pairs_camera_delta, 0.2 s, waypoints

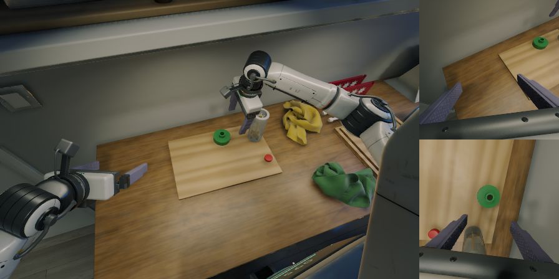R 104 -77 745, -8 44 89, -30 -86 40, 99. L -250 77 543, 6 -10 99, 100 4 -6, 128. Base. Camera 1539, 1 -60 -80

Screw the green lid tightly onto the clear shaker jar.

R: position x=-21 y=+12 z=+13 rotation rx=-3.4 ry=-10.3 rz=-21.7 grip=+1 | L: position x=-19 y=-1 z=+16 rotation rx=-0.4 ry=-2.8 rz=-1.0 | base forward=+0 left=+0 turn_left=+0.0
